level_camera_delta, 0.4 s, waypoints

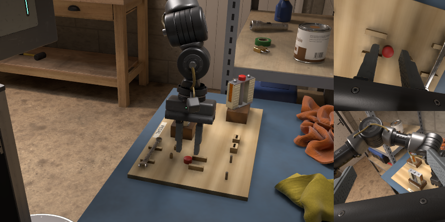R -194 61 792, 76 23 60, 58 15 -80, 110. L 55 501 777, -4 98 -17, -97 0 26, 32. Base. Camera 558, 0 46 89, 100 -1 0

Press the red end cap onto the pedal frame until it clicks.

L501527502492505503500 B500500500
